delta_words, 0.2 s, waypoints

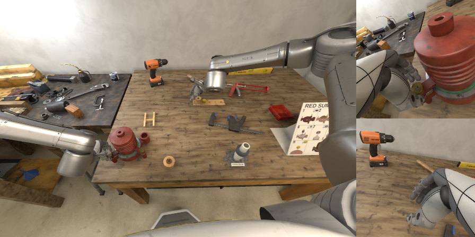R 81 488 593, -41 91 10, 23 0 97, 31, tips 15 27 134, 25 74 136, 7 74 135, -11 43 71. L -344 604 288, 12 99 10, 50 3 -87, 36, tips 15 -27 134, 25 -75 136, 8 -83 136, -11 -43 70. Base. Camera 689, 0 76 65, 100 0 0

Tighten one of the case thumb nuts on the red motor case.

R left 1 up 1 near 1 tipaway 0 close 1t500499500i500500500m500500500r500500500 L left 1 near 1 tipaway 0 close 4t500500500i500500500m499507500r500500502 B500500500
